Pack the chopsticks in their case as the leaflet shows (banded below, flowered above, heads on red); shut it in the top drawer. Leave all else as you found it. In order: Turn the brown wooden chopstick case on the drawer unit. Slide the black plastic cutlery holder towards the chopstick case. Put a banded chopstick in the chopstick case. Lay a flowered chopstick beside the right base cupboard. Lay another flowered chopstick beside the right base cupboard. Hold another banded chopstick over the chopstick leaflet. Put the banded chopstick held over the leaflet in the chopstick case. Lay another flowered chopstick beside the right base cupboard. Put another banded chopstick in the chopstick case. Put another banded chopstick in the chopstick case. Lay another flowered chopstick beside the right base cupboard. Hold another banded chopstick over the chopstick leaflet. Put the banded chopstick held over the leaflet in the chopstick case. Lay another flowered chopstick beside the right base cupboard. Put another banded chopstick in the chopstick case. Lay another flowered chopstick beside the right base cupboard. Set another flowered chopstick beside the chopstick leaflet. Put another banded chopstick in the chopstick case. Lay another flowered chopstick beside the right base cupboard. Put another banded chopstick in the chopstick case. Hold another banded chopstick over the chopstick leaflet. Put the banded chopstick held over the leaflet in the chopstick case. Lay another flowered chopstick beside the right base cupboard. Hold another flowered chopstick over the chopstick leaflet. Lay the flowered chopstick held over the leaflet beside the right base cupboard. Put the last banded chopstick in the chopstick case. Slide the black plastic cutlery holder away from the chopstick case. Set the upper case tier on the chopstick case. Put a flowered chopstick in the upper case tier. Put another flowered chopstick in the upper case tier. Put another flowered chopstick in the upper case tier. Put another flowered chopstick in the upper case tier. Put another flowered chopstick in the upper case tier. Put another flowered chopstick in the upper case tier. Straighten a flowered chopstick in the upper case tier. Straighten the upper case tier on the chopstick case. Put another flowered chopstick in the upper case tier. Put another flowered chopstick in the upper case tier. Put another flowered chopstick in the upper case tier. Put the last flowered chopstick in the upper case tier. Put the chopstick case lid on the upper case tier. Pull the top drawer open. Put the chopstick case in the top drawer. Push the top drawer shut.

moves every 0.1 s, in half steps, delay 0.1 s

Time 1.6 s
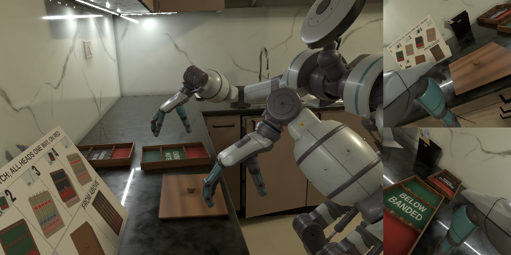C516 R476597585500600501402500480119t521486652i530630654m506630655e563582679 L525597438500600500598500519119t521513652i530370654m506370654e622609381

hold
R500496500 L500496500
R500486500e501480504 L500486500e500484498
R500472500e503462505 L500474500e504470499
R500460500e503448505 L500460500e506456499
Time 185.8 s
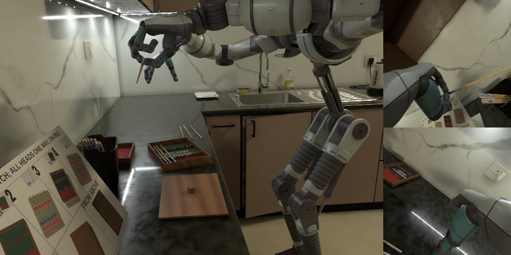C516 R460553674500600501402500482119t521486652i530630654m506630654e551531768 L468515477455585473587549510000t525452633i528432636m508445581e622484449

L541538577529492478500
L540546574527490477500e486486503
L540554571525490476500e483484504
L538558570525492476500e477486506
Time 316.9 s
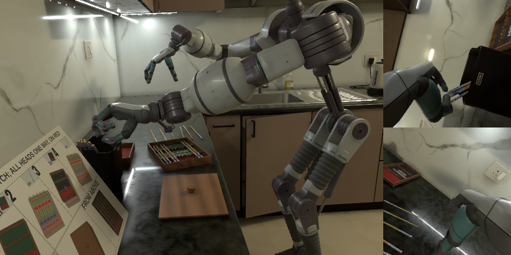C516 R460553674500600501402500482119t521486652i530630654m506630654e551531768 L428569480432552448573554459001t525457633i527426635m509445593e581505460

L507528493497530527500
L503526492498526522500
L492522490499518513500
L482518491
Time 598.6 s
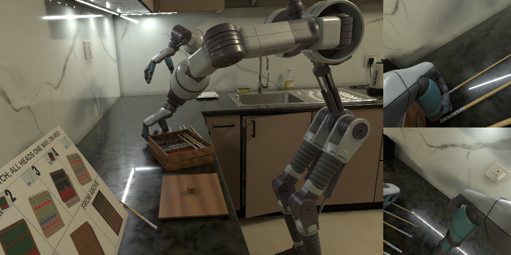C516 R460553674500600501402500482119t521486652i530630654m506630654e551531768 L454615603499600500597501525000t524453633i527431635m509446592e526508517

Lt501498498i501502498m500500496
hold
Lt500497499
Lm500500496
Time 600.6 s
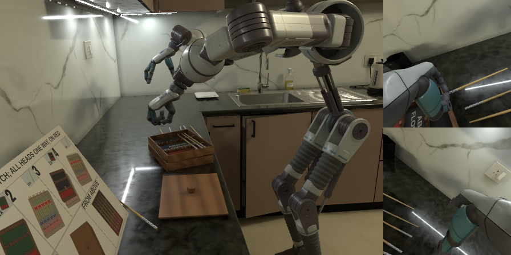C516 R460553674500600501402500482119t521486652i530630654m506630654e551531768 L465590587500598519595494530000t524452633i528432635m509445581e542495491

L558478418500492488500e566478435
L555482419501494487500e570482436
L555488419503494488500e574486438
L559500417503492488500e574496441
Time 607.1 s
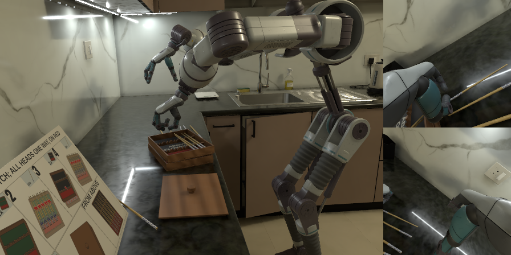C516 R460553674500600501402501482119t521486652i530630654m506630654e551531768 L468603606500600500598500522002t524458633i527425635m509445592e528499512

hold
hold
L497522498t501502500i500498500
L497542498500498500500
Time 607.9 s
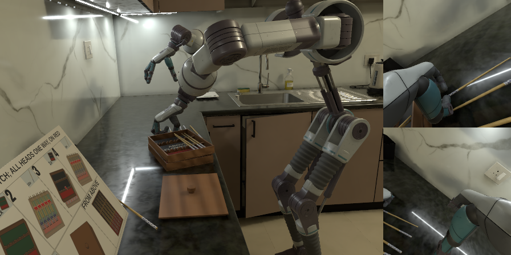C516 R460553674500600501402500482119t521486652i530630654m506630654e551531768 L467613606500600500597500523005t524460633i527423635m509445592e528505514

L500512500
L500514500
hold
hold
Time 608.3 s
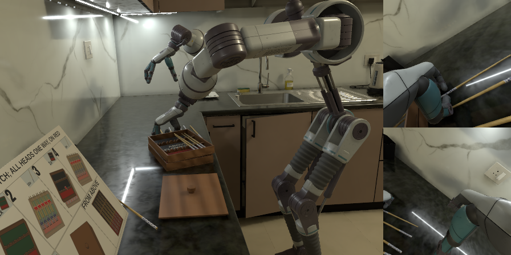C516 R460553674500600501402500482119t521486652i530630654m506630654e551531768 L467615606499600500597501524005t524460633i527424634m509445592e527508514

hold
Lt500496500i500502501
Lt500495500i500504501
hold
L502504501t500497501i500504501
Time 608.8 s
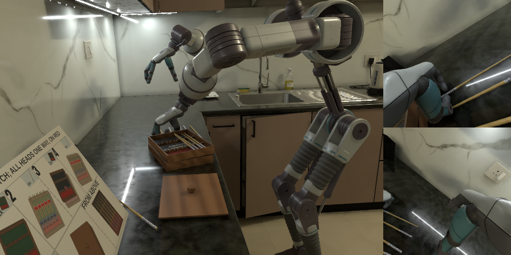C516 R460553674500600501402500482119t521486652i530630654m506630654e551531768 L467615606499600500597501524001t524457633i527425635m509445592e527508514

Lt500497501i500504501
Lt500497500i500504501
Lt500496500i500504501
Lt500496500i500504501
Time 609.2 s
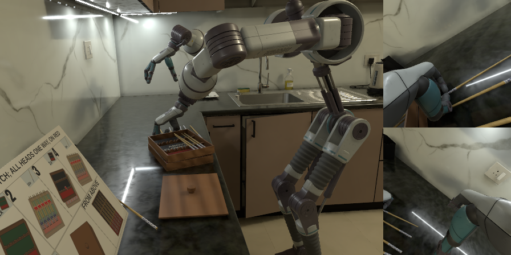C516 R460553674500600501402500482119t521486652i530630654m506630654e551531768 L467615606499600501597501524000t524453634i527430635m509445592e527508514

Lt500500499i500501500
Lt501498498i501502498m500500498
Lm500501496
Lt501497499i501503499
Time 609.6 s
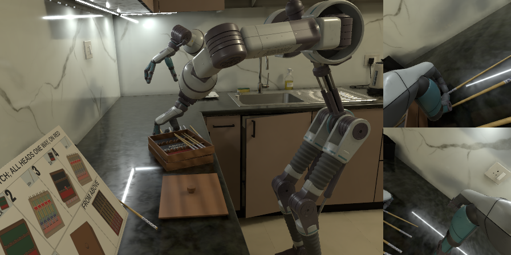C516 R460553674500600501402500482119t521486652i530630654m506630654e551531768 L467615606499600501597501524000t524453633i527431635m509445592e527508514

Lt500497499m500500496
Lm500500496
Lm500500496
L502500501m500500496
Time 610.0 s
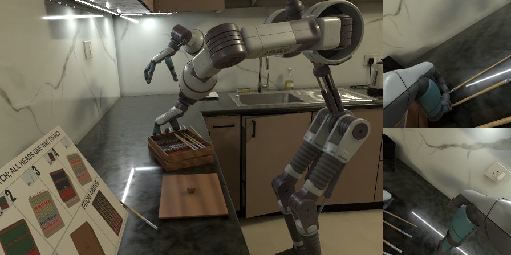C516 R460553674500600501402500482119t521486652i530630654m506630654e551531768 L467615606499600501597501524000t524452633i528431635m509446587e527508514

L502492501
L500482500m500499497
L499470497504500500500
L501460498512500503500e515482469
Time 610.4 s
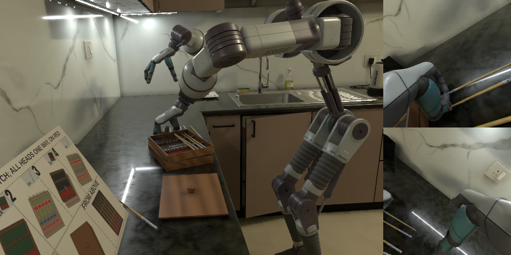C516 R460553674500600501402500482119t521486652i530630654m506630654e551531768 L467614606499600500597501524000t524452633i528432636m509445583e527507514

L502452497518500505500e524482456
L504448486519500503500e531480444
L510446473518498502500e537478438
L517444456514496497500e541472436
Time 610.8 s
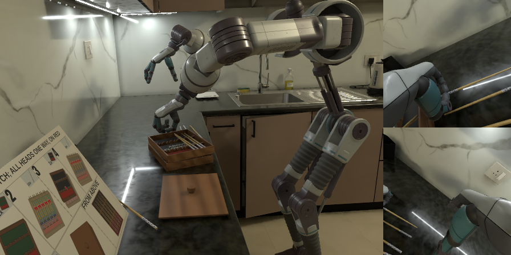C516 R460553674500600501402500482119t521486652i530630654m506630654e551531768 L467604605497599511597500524000t524452633i528432635m509445581e532503506

L522444440509494494500e546466437
L529450426504492491500e552462431
L533452416502492489500e557458434
L535460409500492488500e563464431
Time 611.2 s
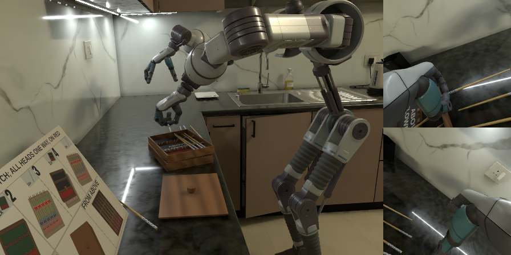C516 R460553674500600501402500482119t521486652i530630654m506630654e551531768 L472593594499598518596496528000t524452633i528432635m509445581e541496492

L536464404500490488500e569468430
L537478402501490487500e572478432
L538486401503492488500e578484434
L538492401503492488500e582488436
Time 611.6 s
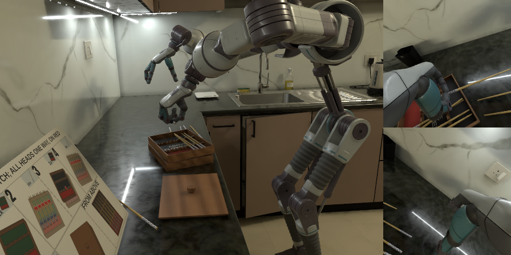C516 R460553674500600501402501482119t521486652i530630654m506630654e551531768 L480586575505598519593488534000t524452633i528432635m509445581e555491478

L541506400504492486500i500503498m500500499e581500441
L535512401505492489500e585506443
L537522402507492490500e582510451
L535528409505492492500
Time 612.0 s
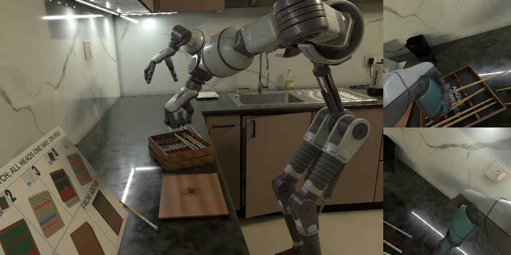C516 R460553674500600501402500482119t521486652i530630654m506630654e551531768 L488586555512597523590480538000t524452633i528432635m509445581e573490465

L533532419505494492500
L523526443503496495500
L511524472
L502518494
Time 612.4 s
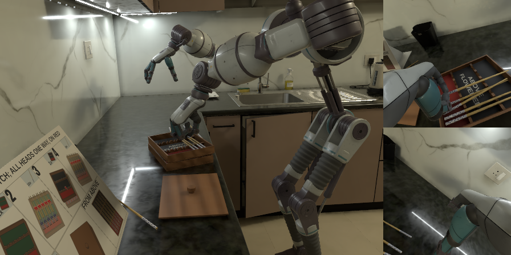C516 R460552674500600501402500482119t521486652i530630654m506630654e551531768 L494591538515595527587474541000t524452633i527432635m509445581e587493457

L497512501
L499508502
hold
L500502500
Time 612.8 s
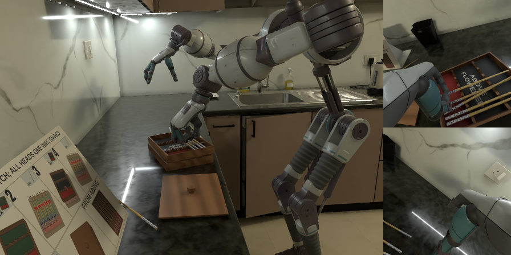C516 R460553674500600501402500482119t521486652i530630654m506630654e551531768 L494594538515595527587474542000t524452633i527432635m509445581e587495457

hold
hold
hold
L502520504503498499500e492504505
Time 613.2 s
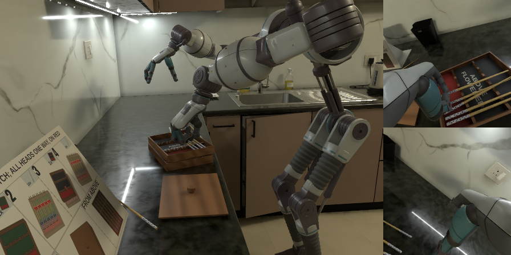C516 R460553674500600501402500482119t521486652i530630654m506630654e551531768 L494594538515595527587474542000t524452633i527432635m509445581e587495457

L501538506e487510506
L502538504503498499500
L499524502
L500514500
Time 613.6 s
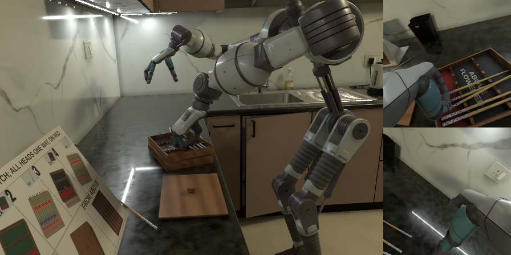C516 R460553674500600501402501482119t521486652i530630654m506630654e551531768 L495601539516594529586473542000t524452633i527432635m509445581e585497458

L500512500
L501508498
hold
L500500500
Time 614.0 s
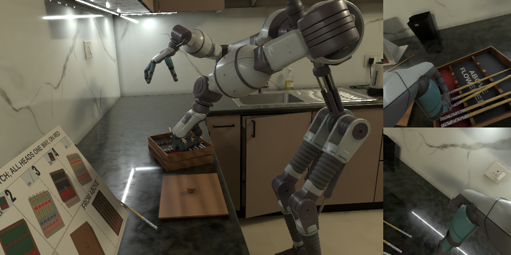C516 R460553674500600501402500482119t521486652i530630654m506630654e551531768 L495603539516594529586473542000t524452633i527432635m509445581e585498458

hold
Lt501498500
Lt500499500i500501500
Lt500501500i500499500
